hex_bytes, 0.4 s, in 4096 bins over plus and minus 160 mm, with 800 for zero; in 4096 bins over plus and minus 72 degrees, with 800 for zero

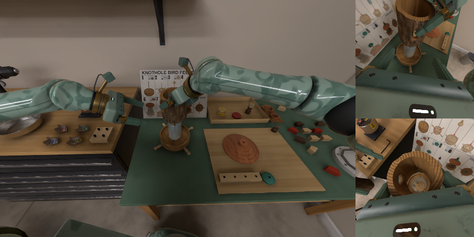R -19 282 398, -51 71 49, 68 -2 73, 106. L -132 293 332, 77 56 29, 34 2 -94, 100. Base. Camera 554, 0 70 72, 100 0 0

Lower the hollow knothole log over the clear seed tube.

5EF7F5A1680080080020A800800800800800800187800800800
